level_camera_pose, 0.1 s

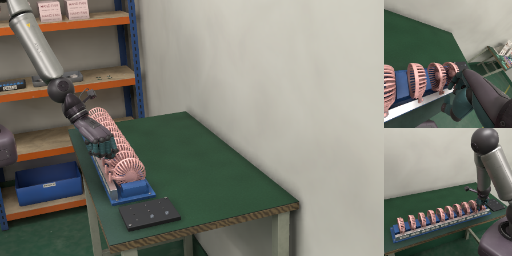R -294 537 1318, -3 100 3, 89 4 -45, 6, tips 17 32 107, 18 63 108, 7 43 74, -9 40 66, -21 39 60. Base. Camera 1408, -2 32 95, 100 5 0
R426634579497600503589504455006t500500500i500500500m500500500r500500500l500500500 B500500500

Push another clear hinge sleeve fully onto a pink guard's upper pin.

R434633562498600502590503456006
